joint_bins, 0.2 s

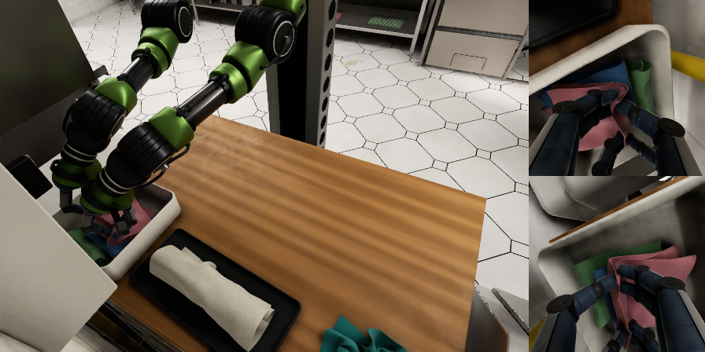R joints -16 45 44 -37 -51 -134, 794 -85 58, 15 -11 -98, -94 28 -18, 0, tips 0 -8 142, 12 10 144, -12 8 144. L joints -11 49 34 42 -34 139, 814 1 58, 19 -29 -94, 83 -47 31, 0, tips 0 6 142, 12 -7 144, -12 -10 146. Torso joints 686. Base. Camera 961 508 600, -57 -39 -72, -49 87 -7

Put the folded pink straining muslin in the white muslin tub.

128 129 125 127 129 129 0 128 128 128 128 128 128 128 128 128 128 130 124 130 130 126 0 128 128 128 128 128 128 128 128 128 128 128 128 128
